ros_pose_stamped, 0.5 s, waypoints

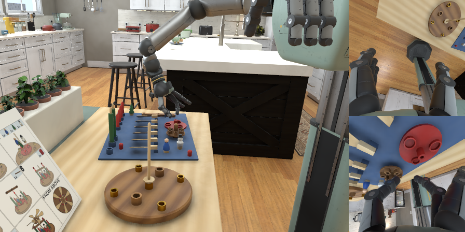R 361 -445 89, -35 41 -84, -82 -58 6, 29, tips 0 -24 144, 23 103 129, 0 23 147, -23 103 129. L 418 299 479, 0 0 -100, 0 -100 0, 126, tips 0 76 145, 23 -74 147, 0 -74 147, -23 -74 147. Base. Camera 683 680 493, -26 -90 -34, -96 27 3
right_pose: {position: {x: 0.3607, y: -0.4454, z: 0.0890}, orientation: {x: -0.849, y: 0.448, z: 0.260, w: 0.104}}
right_gripper: {position: 0.0294}
right_thumb: {thumb_x: 0.0000, thumb_y: -0.0241, thumb_z: 0.1445}
right_index: {index_x: 0.0230, index_y: 0.1027, index_z: 0.1291}
right_middle: {middle_x: 0.0000, middle_y: 0.0230, middle_z: 0.1465}
right_ring: {ring_x: -0.0230, ring_y: 0.1027, ring_z: 0.1291}
left_pose: {position: {x: 0.4175, y: 0.2988, z: 0.4789}, orientation: {x: -1.000, y: 0.000, z: 0.001, w: 0.000}}
left_gripper: {position: 0.1261}
left_thumb: {thumb_x: 0.0000, thumb_y: 0.0757, thumb_z: 0.1449}
left_index: {index_x: 0.0230, index_y: -0.0740, index_z: 0.1466}
left_middle: {middle_x: 0.0000, middle_y: -0.0740, middle_z: 0.1466}
left_ring: {ring_x: -0.0230, ring_y: -0.0740, ring_z: 0.1465}
base: {forward: 0.0000, left: 0.0000, turn_left: 0.000}

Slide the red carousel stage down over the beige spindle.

right_pose: {position: {x: 0.3414, y: -0.4910, z: 0.0679}, orientation: {x: -0.877, y: 0.380, z: 0.280, w: 0.091}}
right_gripper: {position: 0.0297}
right_thumb: {thumb_x: 0.0000, thumb_y: -0.0242, thumb_z: 0.1444}
right_index: {index_x: 0.0230, index_y: 0.1028, index_z: 0.1293}
right_middle: {middle_x: 0.0000, middle_y: 0.0234, middle_z: 0.1464}
right_ring: {ring_x: -0.0230, ring_y: 0.1028, ring_z: 0.1293}
left_pose: {position: {x: 0.4178, y: 0.2988, z: 0.4789}, orientation: {x: -1.000, y: 0.000, z: 0.001, w: 0.000}}
